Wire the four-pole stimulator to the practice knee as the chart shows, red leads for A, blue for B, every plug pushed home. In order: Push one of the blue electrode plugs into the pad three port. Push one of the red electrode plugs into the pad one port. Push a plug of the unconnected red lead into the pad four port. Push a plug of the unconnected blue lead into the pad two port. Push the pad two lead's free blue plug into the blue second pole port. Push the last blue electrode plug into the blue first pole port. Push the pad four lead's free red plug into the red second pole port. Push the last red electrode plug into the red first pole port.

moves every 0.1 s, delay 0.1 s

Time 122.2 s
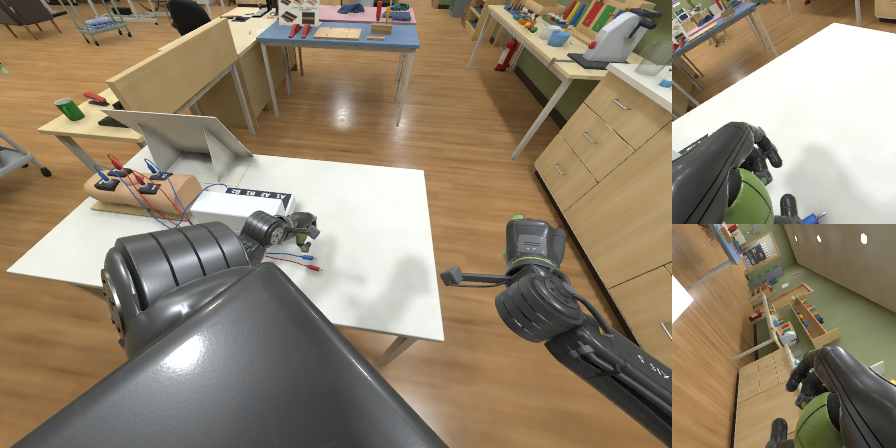C552 R589601310554578532521451585019t517524607i517570607m506544574r490541565l479539560e611582218 L481648345528596498477504403018t517476606i517430608m506456574r490460566l478461560e422617256 E545552

L477512482495491486500e473472473
L474510485495490488500e476472478
L477506490497491491500e483477483
L483504493498493494500e492486487
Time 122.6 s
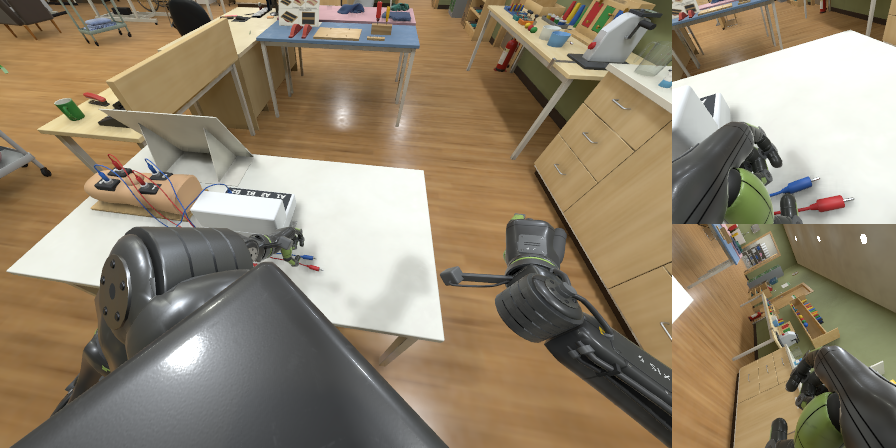C552 R590601310554578532521451585019t517524607i517570607m506544574r490541565l479539560e611582218 L473652339544590496489501401018t517476606i517430608m506456574r490460566l478461560e414608248 E545552

L491502496e498494492
L498500499500499499500e499499498
hold
hold
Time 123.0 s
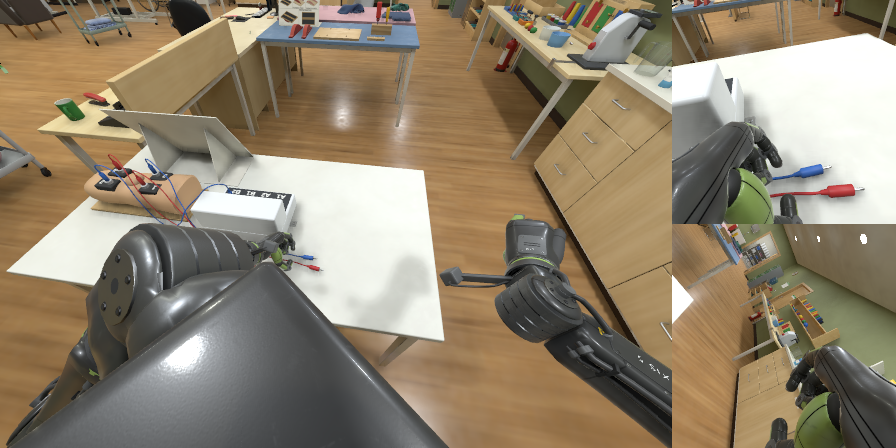C552 R590601310554578532521451585019t517524607i517570607m506544574r490541565l479539560e611582218 L469654337550587498496500400018t517476606i517430608m506456574r490460566l478461560e411605245 E545552

L500499499
hold
L506501502
L516504506500498501500
L522509509500497502500e517520510
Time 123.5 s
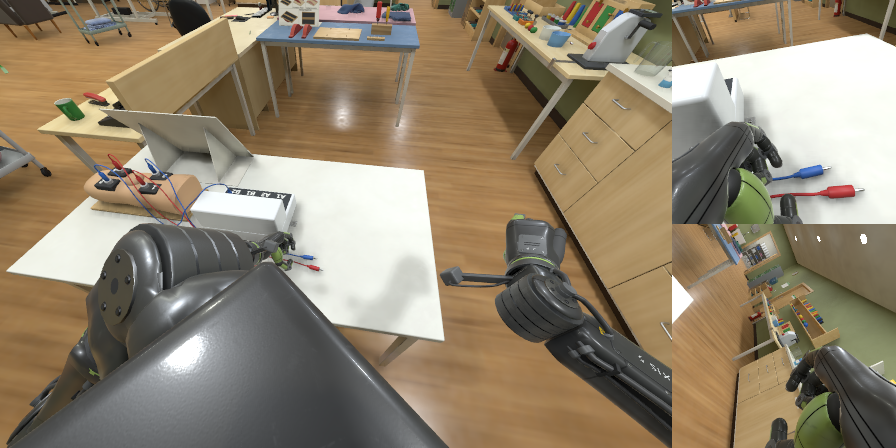C552 R590601310555578532521451585019t517524607i517570607m506544574r490541565l479539560e611582218 L470654338550587498496500400018t517476606i517430608m506456574r490460566l478461560e412605245 E545552

L522513509500497503500e513517514
L516515508e507511514
L509515505500499501500e503505510
L504513502e501502505
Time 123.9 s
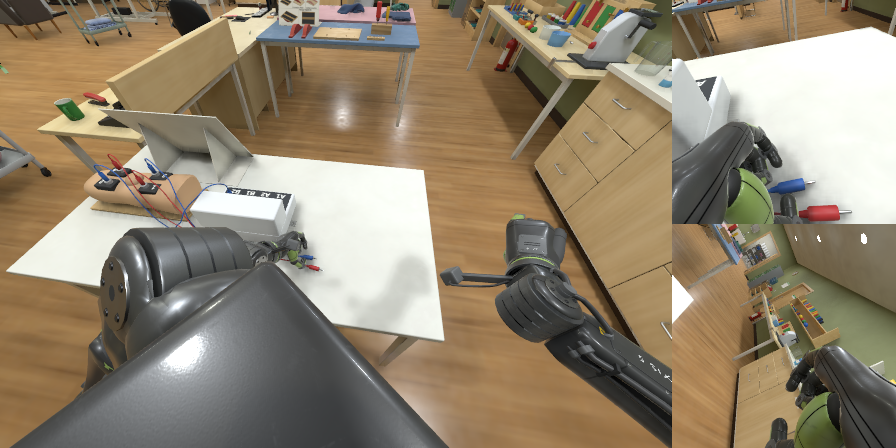C552 R589601310554578532521451585019t517524607i517570607m506544574r490541565l479539560e611582218 L478660342547588500500500400018t517476606i517430608m506456574r490460566l478461560e417613251 E545552

L501510500
L500507499
L500504498
hold
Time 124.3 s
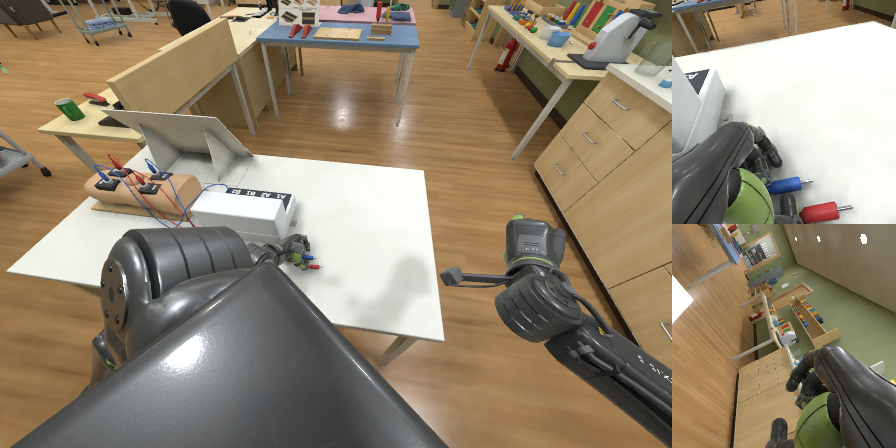C552 R590601310554578532521451585019t517524607i517570607m506544574r490541565l479539560e611582218 L479664343547588500500500400018t517476605i517430608m506456574r490460566l478461560e418613252 E545552

Lt500501501
Lt500501502
hold
L500502497t500496501i500504501
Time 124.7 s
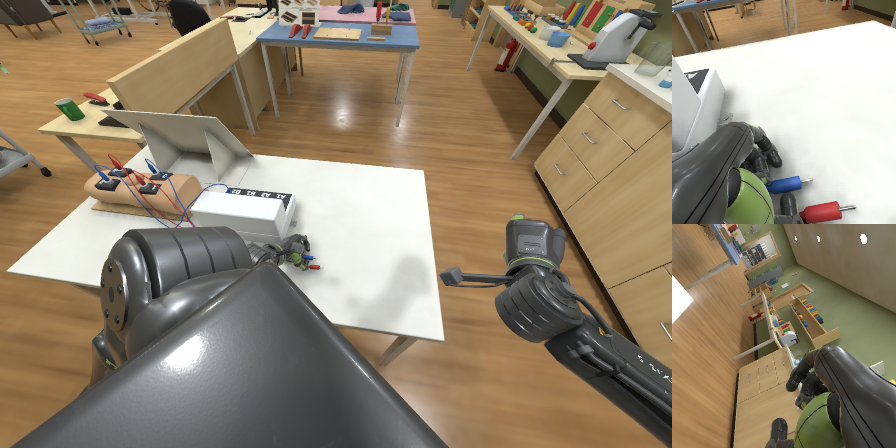C552 R590601310554578532521451585019t517524607i517570607m506544574r490541565l479539560e611582218 L479664343547588500500500400018t517476606i517430607m506456574r490460566l478461560e418613252 E545552

L500501495t500495500
L500500495i501505500
Li501505500
Lt500499500i501505500
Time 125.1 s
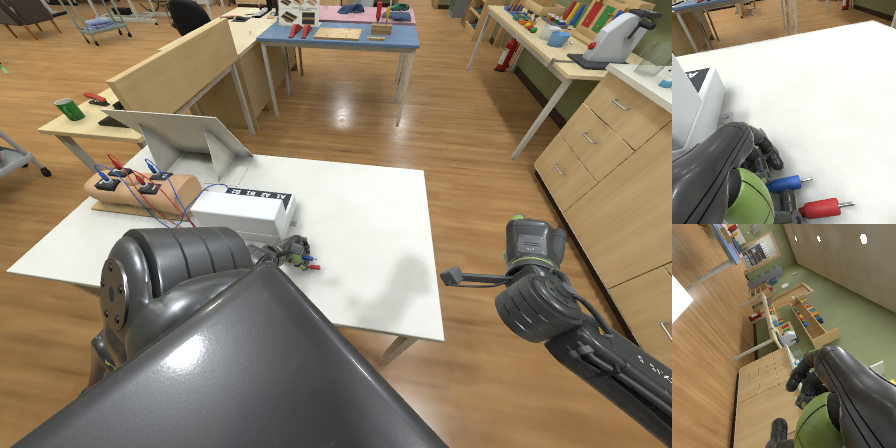C552 R590601310554578532521451585019t517524607i517570607m506544574r490541565l479539560e611582218 L479664342547588500500500400012t518472606i517434608m506456574r490460566l478461560e418613251 E545552

Lt499503500i500505500
Li500505500
Li500505500
Li501505500
